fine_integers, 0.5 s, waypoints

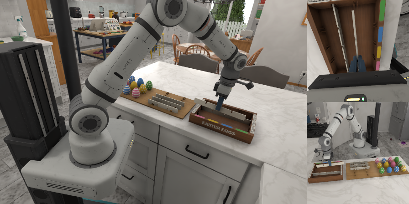R 540 304 80, -5 2 -100, -39 -92 0, 3. Base. Camera 322 -434 475, -11 87 -48, 99 16 6
54044,30437,8036,-30655,6237,807,348,0,0,0

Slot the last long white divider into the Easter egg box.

56539,28600,7950,-30629,6234,892,48,12,0,-2
